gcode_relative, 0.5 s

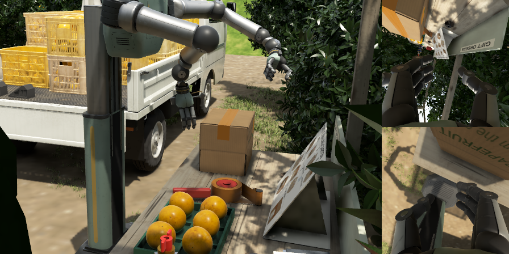R 273 37 140, 11 11 -99, 52 -85 -4, 44, tips 0 -32 145, 23 30 147, 0 30 147, -23 30 147. L 636 272 346, 26 -84 -48, 91 38 -17, 50, tips 0 35 145, 23 -33 147, 0 -33 147, -23 -33 146. Base. Camera 849 -1783 683, -28 92 -28, 95 30 3

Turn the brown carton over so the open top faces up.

T1 G91 G1 X-17.5 Y-18.8 Z6.2 A-3.1 B2.8 C-12.6 S49.1
T1 M100 (thumb) 0.0 -3.2 0.2
T1 M100 (index) 0.0 3.0 0.1
T1 M100 (middle) 0.0 3.1 0.1
T1 M100 (ring) 0.0 2.9 0.1
T2 G91 G1 X-2.6 Y0.0 Z-2.2 A1.8 B5.2 C2.6 S50.2
M100 (base) -0.3 -0.6 0.0
